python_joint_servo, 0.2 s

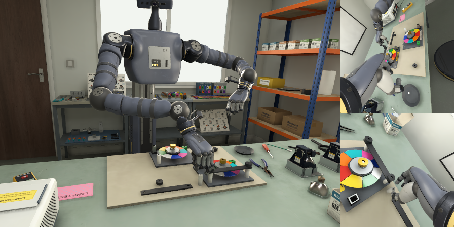R joints 46 22 -64 82 27 -58 39, 604 -57 72, 0 0 -100, 95 31 0, 14, tips 15 27 124, 16 68 125, 7 43 74, -10 40 66, -21 40 60. L joints 33 78 -49 118 98 -52 -42, 402 269 187, 0 0 -100, -34 94 0, 18, tips 16 -24 107, 17 -70 108, 6 -44 74, -10 -40 66, -21 -39 59. Torso joints 778. Base. Camera 1148 -489 444, -85 47 -24, 47 88 3
right.servo_j([0.798, 0.387, -1.122, 1.425, 0.473, -1.018, 0.681])
right.gripper.move(0.014)
right.move_thumb(0.015, 0.027, 0.124)
right.move_index(0.016, 0.068, 0.125)
right.move_middle(0.007, 0.043, 0.074)
right.move_ring(-0.010, 0.040, 0.066)
right.move_little(-0.021, 0.040, 0.060)
left.servo_j([0.568, 1.357, -0.852, 2.066, 1.703, -0.900, -0.740])
left.gripper.move(0.018)
left.move_thumb(0.016, -0.024, 0.107)
left.move_index(0.017, -0.070, 0.108)
left.move_middle(0.006, -0.044, 0.074)
left.move_ring(-0.010, -0.040, 0.066)
left.move_little(-0.021, -0.039, 0.059)
torso.move(0.778)
base.move(0.000, 0.000, 0.000)

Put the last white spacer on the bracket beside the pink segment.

right.servo_j([0.779, 0.374, -1.124, 1.385, 0.454, -0.983, 0.684])
right.move_index(0.016, 0.067, 0.125)
right.move_ring(-0.010, 0.040, 0.065)
right.move_little(-0.021, 0.040, 0.059)
left.gripper.move(0.019)
left.move_thumb(0.017, -0.024, 0.107)
left.move_index(0.017, -0.071, 0.108)
left.move_little(-0.022, -0.039, 0.060)
